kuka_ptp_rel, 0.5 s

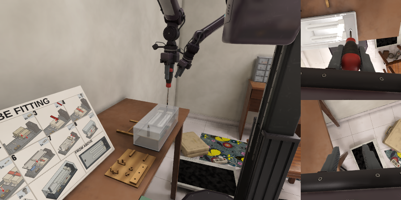R joints 76 105 -114 121 -30 -27 -68, 345 -463 204, 40 -14 -91, -34 -94 0, 46. L joints 95 -13 -108 86 -71 5 -11, 358 -136 264, 1 0 -100, -35 -94 0, 29. Torso joints 918. Base. Camera 216 727 454, 25 -90 -35, -96 -27 2

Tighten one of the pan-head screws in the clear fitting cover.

R: PTP_REL {A1 -0.12, A2 -0.34, A3 -0.42, A4 -0.30, A5 0.61, A6 -0.07, A7 -0.13}
L: PTP_REL {A1 -0.39, A2 -0.13, A3 -0.30, A4 -0.64, A5 -0.06, A6 0.13, A7 55.18}
L: GRIP(19.9)
SET_torso({t1 2.6})
